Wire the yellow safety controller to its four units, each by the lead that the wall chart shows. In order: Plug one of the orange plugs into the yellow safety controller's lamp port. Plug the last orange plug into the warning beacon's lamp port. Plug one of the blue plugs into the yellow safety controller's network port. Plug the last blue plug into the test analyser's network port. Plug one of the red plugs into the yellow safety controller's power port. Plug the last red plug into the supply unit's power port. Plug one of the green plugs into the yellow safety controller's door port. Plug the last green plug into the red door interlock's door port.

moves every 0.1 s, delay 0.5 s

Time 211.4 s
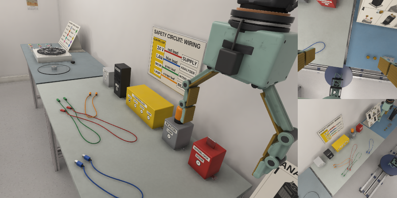C528 R544568336500600500557500418176e476396297

hold
B500502501
B500506503
B500513506
B501520510
B501527513
B501533516
B502539518
B503544521
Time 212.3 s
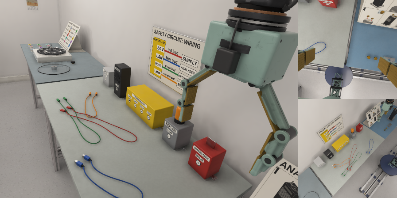C528 R542568338500600500558500418176e475396298

B504549523
B505554526
B506557528
B508560529
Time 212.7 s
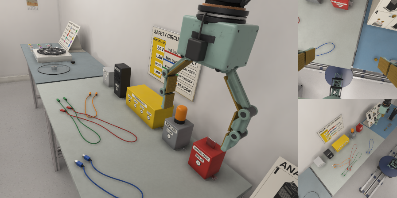C528 R534568352500600500561500420176e467396310

B510562530
B512564531
B513565533
B514565533
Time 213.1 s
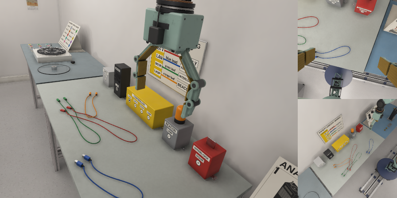C528 R513568383500600500567500426176e452396333

B517565533
B518564533
B519563533
B520559532
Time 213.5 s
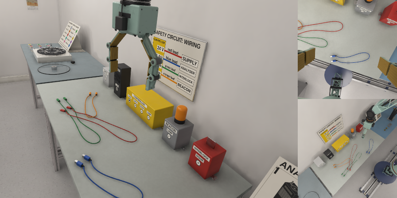C528 R487568418500600500573500432176e432396362

B520556530
B521553529
B521549528
B519545526
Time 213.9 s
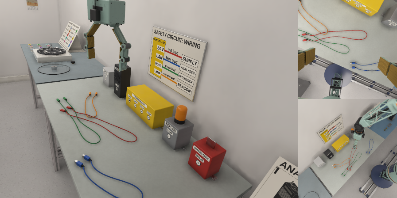C528 R459569455500600499580499440176e409396393

B518540523
B518535521
B516530518
B513525515
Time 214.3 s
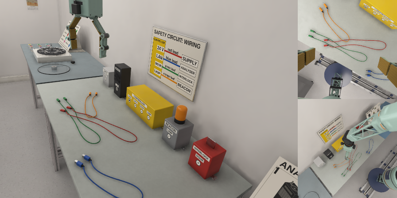C528 R433568486501600500585499447176e388396420

B511520512
B508515510
B505510507
B503505503
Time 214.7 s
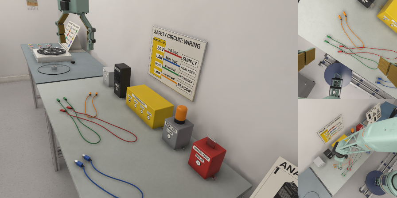C528 R414569508501600499588499453176e372396440

hold
hold
hold
hold
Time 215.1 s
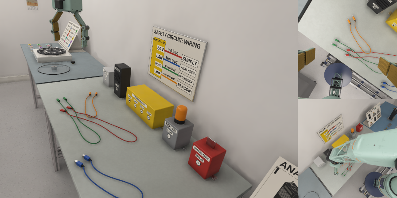C528 R403569518500600499590499456176e363396450

hold
hold
R500501500
R500503500e500503500
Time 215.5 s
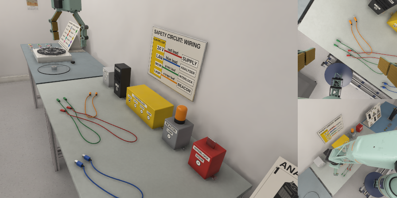C528 R403568519500600500590500456176e362396452

R500508500e500508500
R500513500e500513500
R500517500e500517500
R500521500e500520501
R500525500e501522503
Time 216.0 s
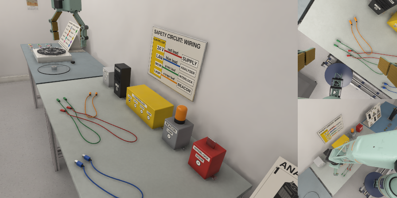C528 R403569519500600500590500456176e362396452

R500525500e501522502
R500521500e500521500
R500519500e499520499
R500520500e499520499
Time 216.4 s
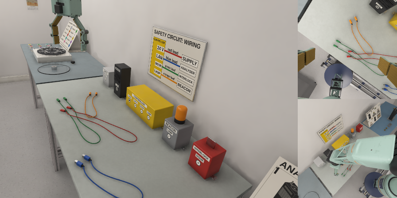C528 R403575519500600500590500456176e362401452

R500522500e500521500
R500521500e500521500
R500520500e500520499
R500521500e500521500
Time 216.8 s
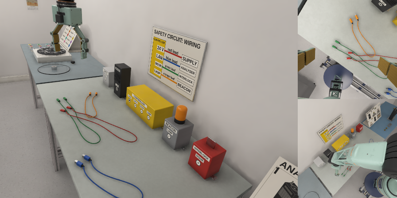C528 R403585519500600500590500456176e363410453

R500520500e500521499
R500521500e500521499
R500521500e500521500
R500522500e500521501
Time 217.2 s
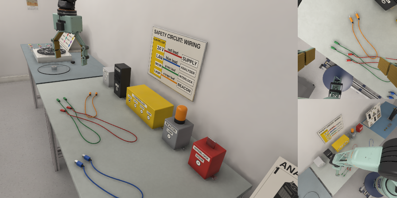C528 R403594519500600500590500456176e363419453

R500520500e500520500
R500519500e500520499
R500519500e499520499
R500521500e500521500
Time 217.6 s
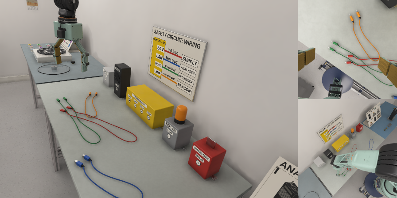C528 R403603519500600500590500456176e363429453

R500521500e500521500
R500521500e500521500
R500521500e500521500
R500520500e500520500
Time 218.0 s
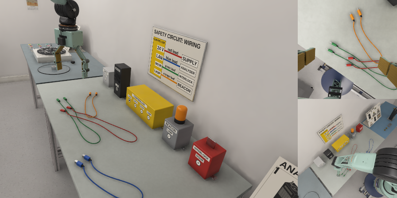C528 R403612519500600500590500456176e363437453

R500518500e499519498
R500513500e498517496
R500508500e498511497
hold
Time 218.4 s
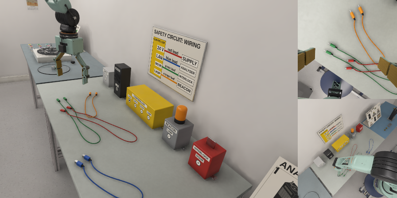C528 R403621519500600500590500456176e363446453

hold
hold
hold
hold
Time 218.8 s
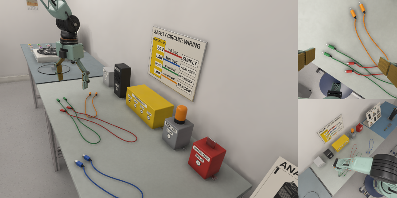C528 R403628519500600500590500456176e362455452

R502502505500498500489
R505503510500495500467
R509506516500491500500
R511507519501488500460
R512507522501487500465
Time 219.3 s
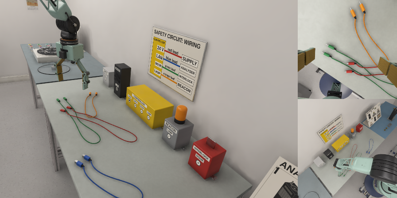C528 R403628519500600500590500456176e362456452

R511507522501486500460
R511507523502485499471
R512507522502484499464
R512507522502484499500
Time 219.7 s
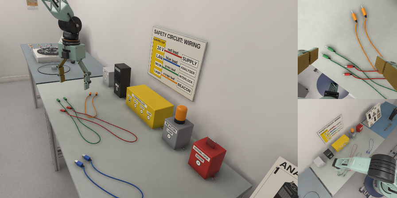C528 R405629523500600500593500463156e364458455

R512508522502484500467
R511509522502485500500
R511510521502486499467
R510513519502488499500
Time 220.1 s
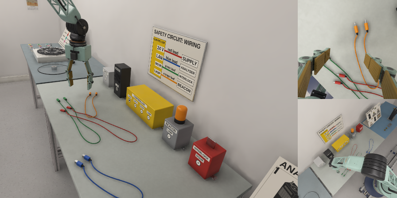C528 R410633532499600500599501484099e368463461

R508515514502490499482
R505514509502494499500
R501510503
R500505501
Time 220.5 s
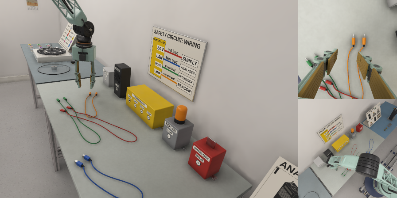C528 R415635541499600501600501506061e372469468

hold
hold
R499501499
hold
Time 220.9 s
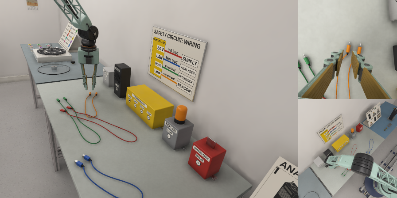C528 R419642548499600502597501523026e376475473

R500501500
hold
hold
hold
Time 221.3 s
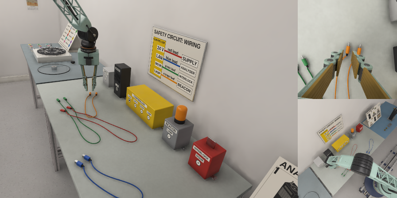C528 R419643548499600503597500523026e376475474

R500507501500501500500
R500513502
R500514502500501501500
R500510501
R500509500500501500500
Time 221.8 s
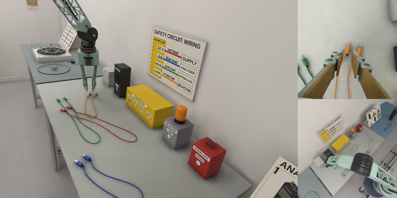C528 R419643548500600503597500523026e376475474

R500510500
R500509500
R500508500
R500505500
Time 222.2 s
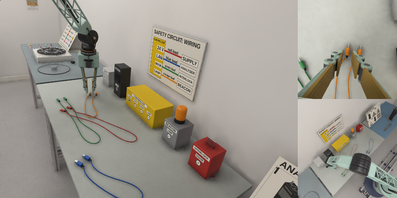C528 R419647549499600503598500522026e377478476

hold
hold
R500500500500500500474
hold
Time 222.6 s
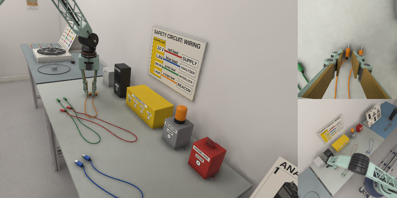C528 R419651549499600503598500521026e379480478

hold
hold
hold
hold
hold
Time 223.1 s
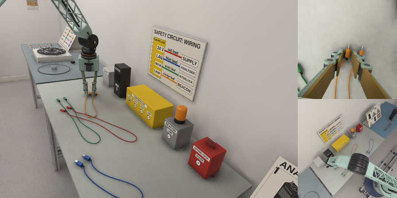C528 R419653549499600503598500521026e379481478

hold
R500488500
R501476499500501500500
R505465494500504500500
R513466488500508500500
R524476477500511501500
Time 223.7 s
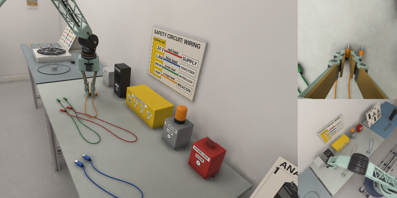C528 R419653549499600503598500521011e379481478

R533490469500512501500
R538499465499514501500
R539500463499515500500
R539501463499515499500
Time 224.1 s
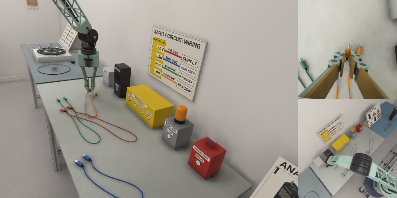C528 R420644548500600504598499518011e377476474

R538501464498515499500
R539500464498516499500
R539500464498516499500
R539500463499516498500
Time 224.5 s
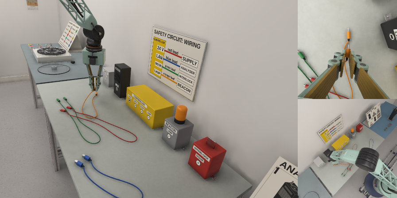C528 R430637537499600505600501503011e382471463

R539500464499517498500
R539500464499517499500
R539501463498516499500
R539501463498516499500
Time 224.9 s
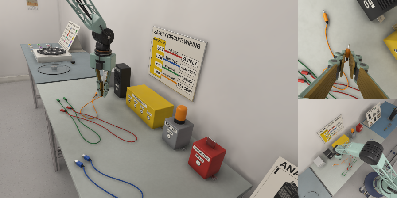C528 R448637519499600504597502477011e391470454

R539500464499516498500
R538500464499515498500
R538501464499515499500
R538501464499514499500
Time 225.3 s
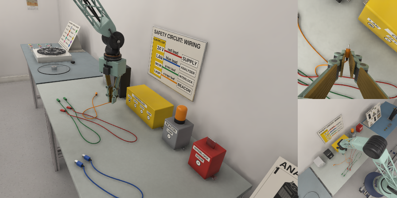C528 R464637502500600504589502454011e399470445

R539501465499513499500
R539504473499512499500
R538508484499510499500
R529511496498506498500
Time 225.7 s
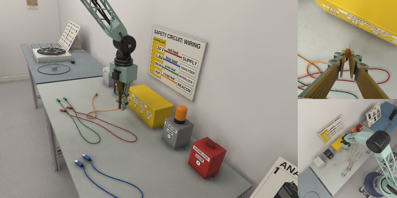C528 R479637488501600504577502436011e408471436

R520509504499503498500
R509506506
hold
hold
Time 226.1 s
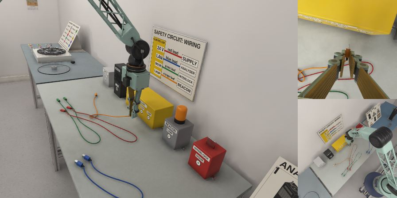C528 R497638471501600504560502420011e417475428

R499500500500500499500
R500500501
hold
hold
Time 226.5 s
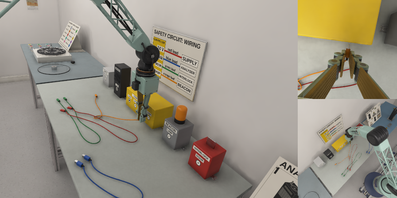C528 R506642470501600502555501417011e423481429

hold
R501500501
R502499502
R504499503
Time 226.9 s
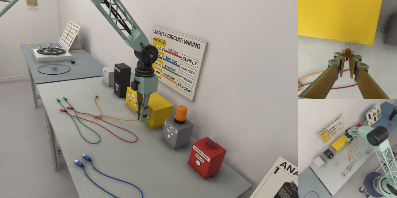C528 R506642470503600502555500417011e423480430

R504500503
R504501503
R504500503
R504500503
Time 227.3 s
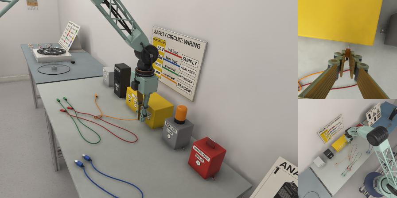C528 R506642471503600502555500417011e423480430

R504500503
R505500504
R505499504
R505499504
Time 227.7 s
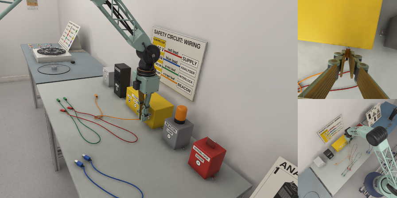C528 R508642472503600502555500417011e424482430

R506499504
R507499505
R507499506
R506499505
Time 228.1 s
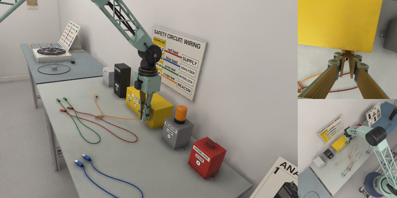C528 R509642473502600501555500417011e425483431

hold
hold
R502499502
R499499500
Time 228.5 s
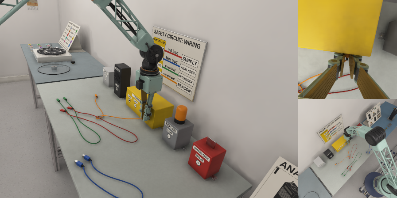C528 R511642474502600501555500417011e426484432

R499499499
hold
hold
R499499500500500500515
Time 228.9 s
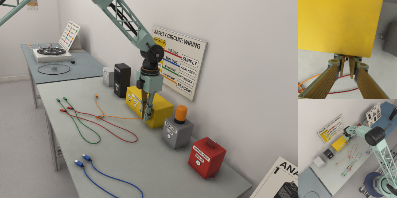C528 R511642474501600501555500417011e426485432

R500499500
hold
hold
hold
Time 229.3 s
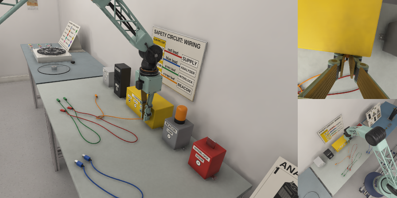C528 R511642474503600502555500417011e425484431

hold
hold
hold
R498487500500499500500
